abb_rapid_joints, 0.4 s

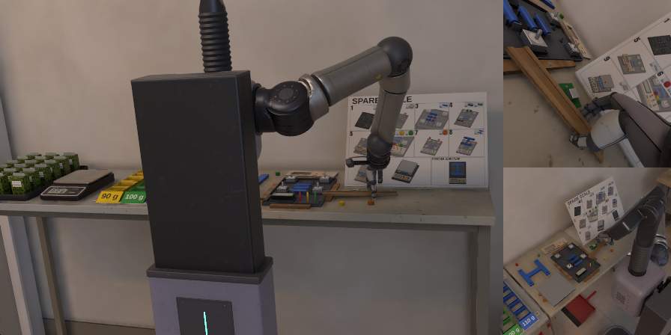R joints 129 50 1 108 -18 13 -42, 480 -288 13, 5 1 -100, 98 21 5, 31, tips 13 17 105, 20 60 106, 6 60 106, -8 34 55. Torso joints 765. Base. Camera -1205 -491 550, 92 31 -25, 30 -95 -8
MoveAbsJ [129.2,50.1,1.1,107.9,-18.0,12.6,-42.3], vmax, fine, tool0;
g_MoveTo 30.7;
Set_thumb [12.6,16.6,104.5];
Set_index [19.7,59.9,105.7];
Set_middle [5.7,59.9,105.7];
Set_ring [-8.2,33.7,55.3];
Set_torso [765.4];
Set_base [0.0,0.0,0.0];

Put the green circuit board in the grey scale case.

MoveAbsJ [128.4,50.5,1.6,107.5,-18.3,12.7,-42.4], vmax, fine, tool0;
g_MoveTo 13.6;
Set_thumb [13.5,28.7,102.4];
Set_index [19.7,54.1,104.5];
Set_middle [4.7,54.2,103.5];
Set_ring [-8.2,33.7,52.1];
Set_base [-0.1,-0.1,0.0];
